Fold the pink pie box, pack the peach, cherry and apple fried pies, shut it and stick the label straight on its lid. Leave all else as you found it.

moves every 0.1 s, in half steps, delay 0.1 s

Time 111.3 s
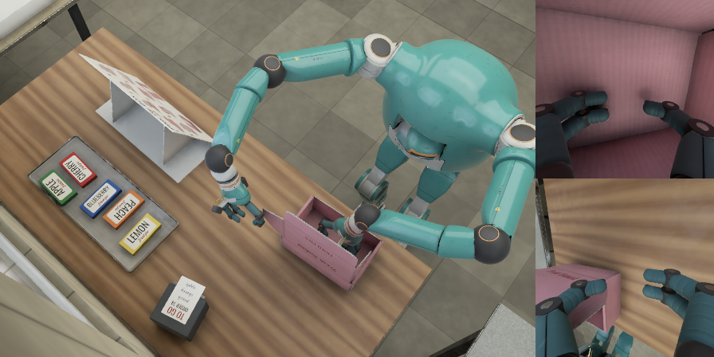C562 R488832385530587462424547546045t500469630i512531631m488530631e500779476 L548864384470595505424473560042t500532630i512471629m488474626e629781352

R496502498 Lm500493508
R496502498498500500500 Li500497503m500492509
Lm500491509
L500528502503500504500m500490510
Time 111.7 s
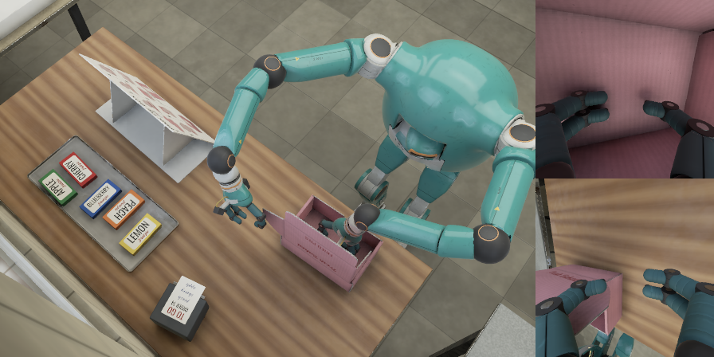C562 R489832385530587461424547546045t500469630i512531631m488530631e500779476 L548864384470595505424473560042t500531630i512471630m488474627e629781352

R507502511500504498500 Lm500489510
R520502533499508496500e489482555 Li500496502
R531502546497512494500 Lm500488510e502512496
R536502547495516491500 Lm500487510
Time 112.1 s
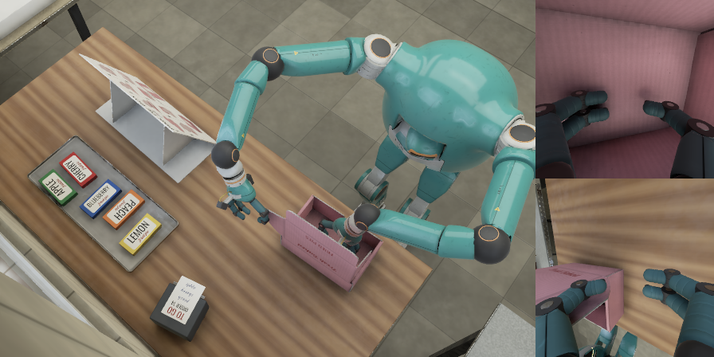C562 R492832389530586459427548549045t500469630i512531631m488530631e499777481 L548863384470595505425473560042t500531630i512471631m488473628e629781352

R544504538493518489500 Li500496502m500486511
R549508530494520487500 Lm500486510
R554506519492522487500 Lm500486510
R559506509492524487500 Li500497501m500486510
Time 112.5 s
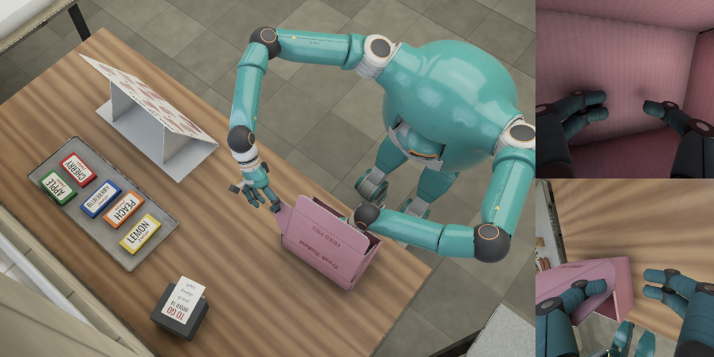C562 R502832397530582451439556556044t500469629i512531631m488530631e497775497 L548863384470595506425473560043t500531630i512470632m488472629e629780353

R561506498492526487500 Lm500485510
R561504483489526489500 L502534500i500497500
R556504471489528491500
R549502460487530492500e504478480 Li500498500m500485509
